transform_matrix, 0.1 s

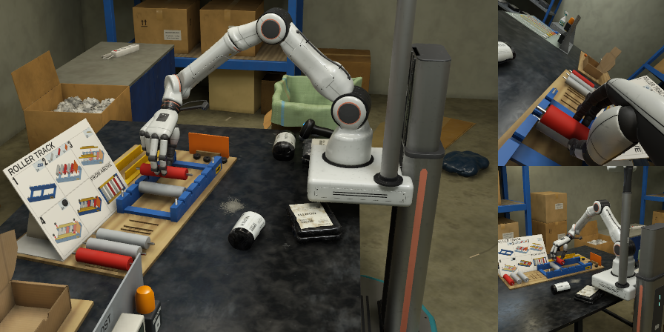R 664 97 122, 3 23 -97, 17 96 23, 33, tips 21 40 176, 33 94 178, 9 95 178, -14 60 80, -31 59 72. Base. Camera 150 1877 977, 12 -90 -42, -99 -13 0
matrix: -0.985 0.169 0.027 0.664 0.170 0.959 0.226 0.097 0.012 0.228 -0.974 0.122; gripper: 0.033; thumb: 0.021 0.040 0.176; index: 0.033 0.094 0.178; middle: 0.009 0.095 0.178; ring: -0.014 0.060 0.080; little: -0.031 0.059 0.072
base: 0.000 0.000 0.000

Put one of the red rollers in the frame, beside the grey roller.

matrix: -0.985 0.172 0.022 0.659 0.172 0.962 0.213 0.063 0.015 0.213 -0.977 0.108; gripper: 0.018; thumb: 0.024 0.064 0.169; index: 0.032 0.082 0.175; middle: 0.008 0.084 0.173; ring: -0.015 0.060 0.080
